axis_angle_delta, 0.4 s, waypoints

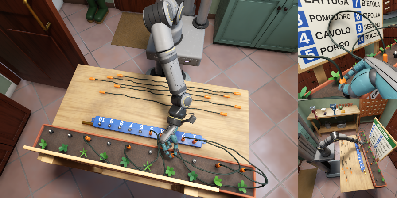R 663 114 133, 71 45 -54, 57 -82 6, 2, tips 13 30 104, 13 51 106, 6 38 52. Base. Camera 780 77 892, -40 -12 -91, -20 98 -4

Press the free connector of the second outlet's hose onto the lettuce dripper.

position: -0.3 0.1 -2.0; rotation: -0.81 -0.59 0.00 5.5; gripper: 0.0; thumb: 0.4 3.0 -1.6; index: 0.6 -3.1 -1.8; middle: 0.0 -0.1 0.1
base: 0.0 0.0 0.0
